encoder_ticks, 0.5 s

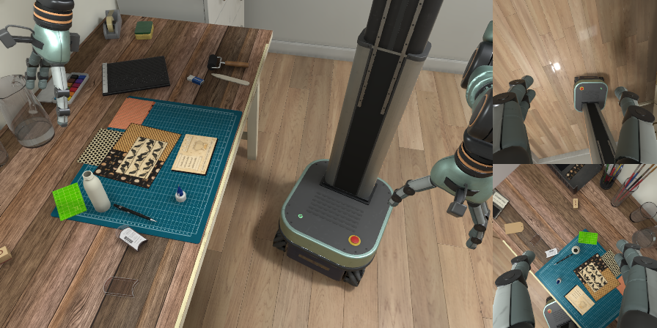R joints 56 23 47 11 -81 95, 721 -495 365, 37 -15 -92, -37 -93 0, 124, tips 0 -71 146, 12 70 147, -12 70 147. L joints 27 0 88 2 -114 88, 548 229 264, 1 -3 -100, -5 -100 3, 124, tips 0 71 146, 12 -70 147, -12 -70 147. Torso joints 878. Camera 1040 124 833, -58 -33 -75, -49 87 0
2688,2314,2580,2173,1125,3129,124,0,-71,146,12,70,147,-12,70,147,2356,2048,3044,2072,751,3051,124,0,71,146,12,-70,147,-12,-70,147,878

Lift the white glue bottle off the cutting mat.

2688,2314,2581,2173,1125,3129,88,0,-55,146,12,47,147,-12,47,147,2351,2036,2985,2260,865,2839,88,0,55,146,12,-48,147,-12,-48,147,878
